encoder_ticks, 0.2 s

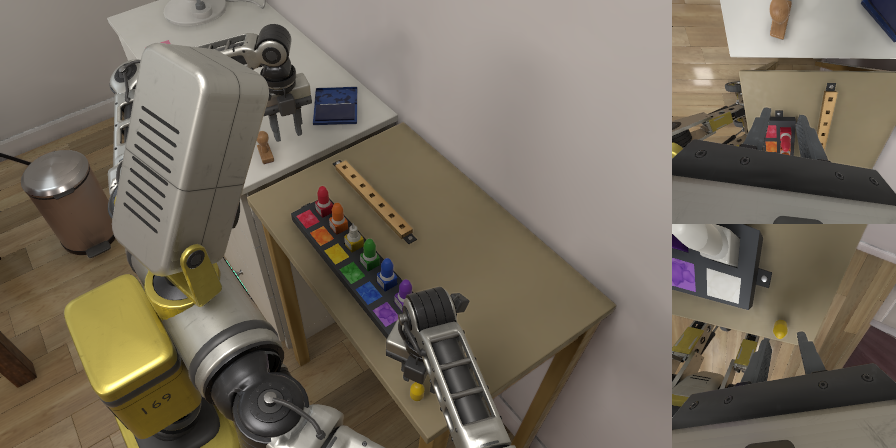R joints 84 66 -80 137 -89 95 43, 302 -222 71, 0 -1 -100, 47 -88 0, 37. L joints 111 71 -93 107 101 -104 -67, 392 348 170, 0 0 -100, 97 -24 0, 37. Torso joints 355. Base. Camera 1 -517 962, 32 56 -76, 83 -55 -6
3001,2798,1133,3606,1036,3127,2536,37,3309,2861,985,3262,3201,869,1283,37,355,0,0,2048

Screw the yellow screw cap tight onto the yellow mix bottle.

2989,2790,1130,3614,1022,3121,2454,37,3309,2861,985,3263,3201,869,1283,37,355,0,0,2048
